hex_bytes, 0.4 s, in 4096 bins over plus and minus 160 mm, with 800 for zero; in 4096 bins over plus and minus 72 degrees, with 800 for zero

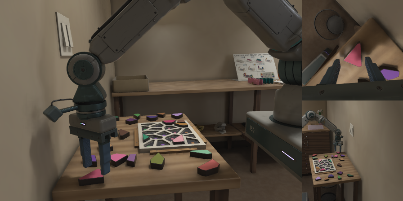R -137 248 488, 1 100 0, -81 0 59, 53. Base. Camera 288, -1 20 98, 100 3 0

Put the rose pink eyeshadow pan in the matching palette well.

8077FB8C8800800800850800800800
